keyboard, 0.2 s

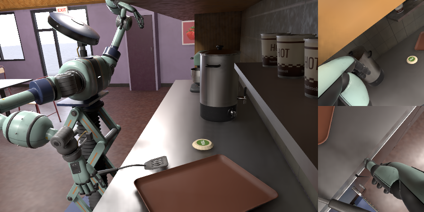R -270 525 765, 25 68 69, 10 69 -71, 0, tips 64 96 80, 23 80 105, 5 85 111, -14 79 106. L -154 -31 1339, 0 100 0, -98 0 20, 96, tips 15 12 123, 21 -106 124, 4 -106 125, -13 -107 122. Camera 1431, -2 31 95, 100 5 0

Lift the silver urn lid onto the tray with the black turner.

R> d2 f18 w22 e1 j1
